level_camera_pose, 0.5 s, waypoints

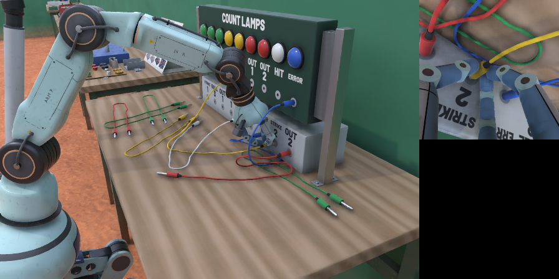R 136 427 862, 36 92 18, -53 4 85, 9, tips 0 -23 145, 2 4 146, -11 2 149. Base. Camera 473, -1 43 90, 100 3 0
R534607465536592518447504585009t500500500i500500500m500500500 B500500500

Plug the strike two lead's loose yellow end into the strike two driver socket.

R529607463536592518447504585037t500495501i519509500m490510497
